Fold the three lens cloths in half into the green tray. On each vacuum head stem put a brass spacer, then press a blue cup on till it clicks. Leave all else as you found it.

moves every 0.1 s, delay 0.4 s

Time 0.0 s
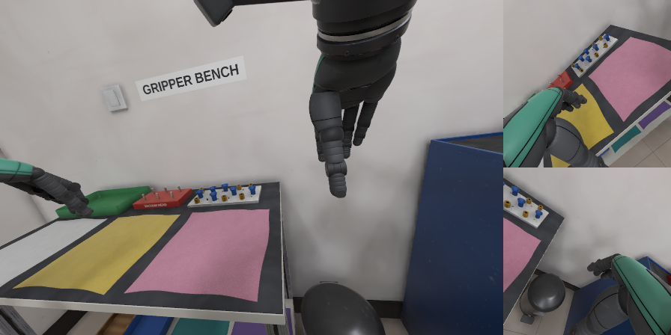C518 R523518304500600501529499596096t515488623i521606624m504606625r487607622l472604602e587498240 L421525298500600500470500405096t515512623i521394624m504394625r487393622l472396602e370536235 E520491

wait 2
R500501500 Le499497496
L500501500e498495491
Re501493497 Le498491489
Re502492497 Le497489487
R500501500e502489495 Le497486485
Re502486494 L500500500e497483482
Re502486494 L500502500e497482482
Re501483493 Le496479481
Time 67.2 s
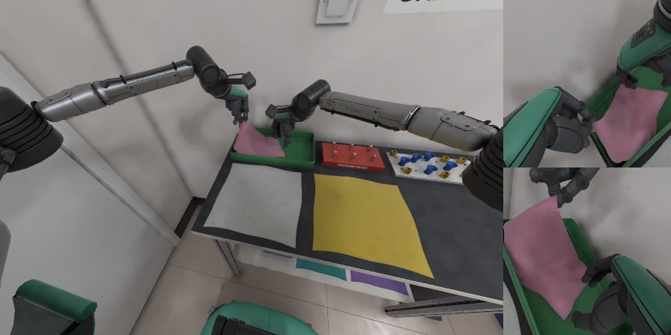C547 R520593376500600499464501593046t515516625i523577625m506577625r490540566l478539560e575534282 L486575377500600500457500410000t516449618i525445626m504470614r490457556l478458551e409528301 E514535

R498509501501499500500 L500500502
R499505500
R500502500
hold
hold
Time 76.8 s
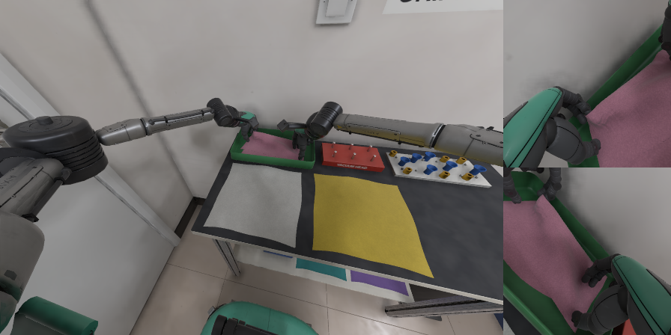C547 R537603371499600500496500600046t515516625i523577625m507578625r490540566l478539560e586534278 L493601393510598518453521414033t515477625i524429625m506430625r490460566l479461560e418541306 E514535

Lm500498501
hold
Rm501500500 Lm500500501
Lm500501500
hold
Lm500502500
Rm500500501 Lm500502500
L499499500
L498496499
L498494499
L498493498
L497491498
L497490498
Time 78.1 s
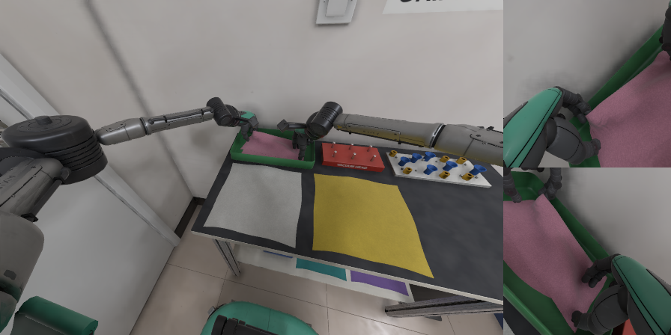C547 R537603371499600500496500600046t515516625i523577625m506577625r490540566l478539560e586534278 L493601393510598518453521414033t515477625i524429625m506429626r490460566l479461560e418541305 E514535

L497490498
Rm500501500 L498490498
L498490499
L498491500
L499493500i500501500m500500499
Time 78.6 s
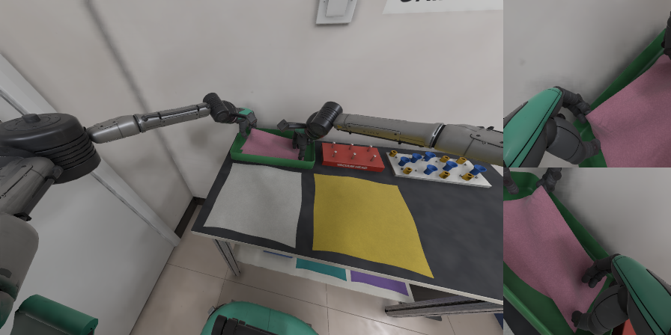C547 R537603371499600500496500600046t515516625i523577625m506577625r490540566l478539560e586534278 L492597393510598518453521414033t515477625i524429625m506429626r490460566l479461560e416539305 E514535

L499495500
L500497500
hold
L500499500
hold
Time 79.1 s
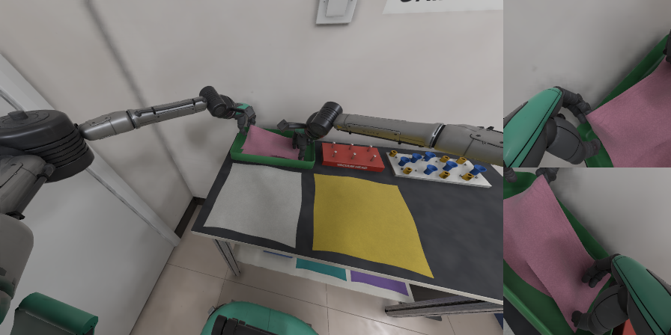C547 R537603371499600500496500600046t515516625i523577625m506577625r490540566l478539560e586534278 L491592392510598518453521414033t515477625i524429626m506430626r490460566l479461560e414538304 E514535

Lm500500501
Ri501500501
L500500500m501499501
Ri501500500 L500502499499500500500i499501499
L500504499498500501500
Rm499500501 L500505498496500502500
L500506497496500502500i499501500
L499507497495500503500m500499500
